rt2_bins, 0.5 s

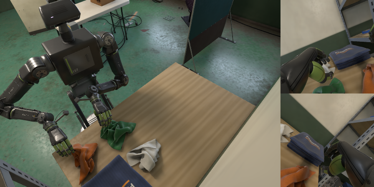R 463 -291 976, 60 1 -80, 79 12 60, 35, tips 15 22 124, 21 71 126, 4 72 126, -12 72 122, -28 74 109. L 432 -82 974, 61 -26 -75, -79 -12 -60, 34, tips 15 -22 124, 21 -71 125, 4 -71 125, -13 -72 122, -28 -74 109. Base. Camera 1008 -186 1849, -54 36 -76, 60 80 -5

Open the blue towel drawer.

0 128 128 128 128 128 128 162 128 128 128 128 128 128 128 128 128 128 128 128 128 128 128 128 128 128 128 128 128 163 128 128 128 128 128 128 128 128 128 128 128 128 128 128 128 11 142 137
